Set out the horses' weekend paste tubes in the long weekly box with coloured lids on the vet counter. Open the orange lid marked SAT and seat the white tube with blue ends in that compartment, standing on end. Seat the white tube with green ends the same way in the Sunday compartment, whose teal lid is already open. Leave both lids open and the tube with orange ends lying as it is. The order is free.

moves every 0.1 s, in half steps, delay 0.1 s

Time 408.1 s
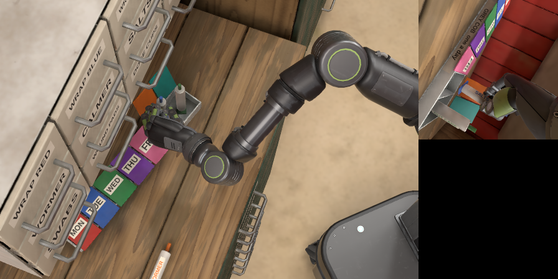C569 R468839400489534593401500488015t517535613i525566613m507566614r488548556l474546551e553785403

R504498499
hold
hold
Rt500510497i500495499
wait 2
R502506500502500500500e496510501
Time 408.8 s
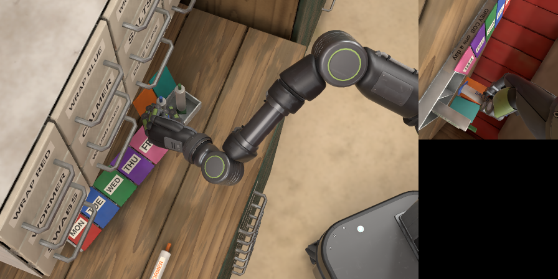C569 R468839400489534593401499488015t516534613i525565613m507566614r488548556l474546551e553785403

R502518500504500499500
R500534500506500499500
R500542498504500499500
R502540498
R504532499
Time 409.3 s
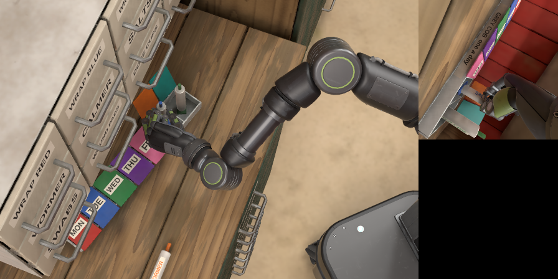C569 R468847400489531594401501488015t516534613i525565613m507566614r488548556l474546551e551789401

R504520499
R504512499
hold
R502500498
hold
hold
